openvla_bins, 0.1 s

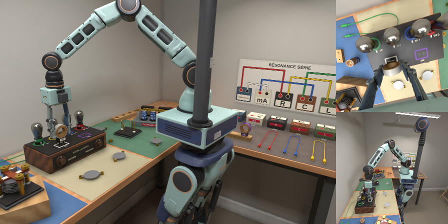R -439 77 1011, -3 95 31, 53 -25 81, 53. Base. Camera 536, 3 -95 -30

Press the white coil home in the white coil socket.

128 131 129 127 128 128 77 128 128 128
